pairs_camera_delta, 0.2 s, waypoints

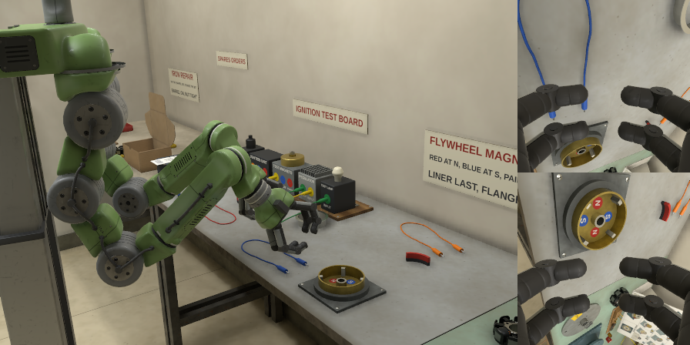R 110 152 1221, 69 65 32, 57 -75 33, 26, tips 18 -21 131, 18 21 130, -18 21 131, -18 -21 131. L 31 111 1488, 53 81 25, 69 -59 43, 26, tips 18 21 131, 18 -21 131, -18 -21 131, -18 21 131. Base. Camera 673, -5 -95 -30

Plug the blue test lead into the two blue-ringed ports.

R: position x=+3 y=+2 z=-4 rotation rx=-1.1 ry=+0.6 rz=-0.2 grip=+1 thumb thumb_x=+0 thumb_y=+0 thumb_z=+0 index index_x=+0 index_y=+0 index_z=+0 middle middle_x=+0 middle_y=+0 middle_z=+0 ring ring_x=+0 ring_y=+1 ring_z=+1 | L: position x=+27 y=+40 z=-29 rotation rx=-2.5 ry=-0.3 rz=+4.8 grip=+1 thumb thumb_x=+0 thumb_y=+0 thumb_z=+0 index index_x=+0 index_y=+0 index_z=+0 middle middle_x=+0 middle_y=+0 middle_z=+0 ring ring_x=+0 ring_y=+0 ring_z=+0 | base forward=+0 left=+0 turn_left=+0.0
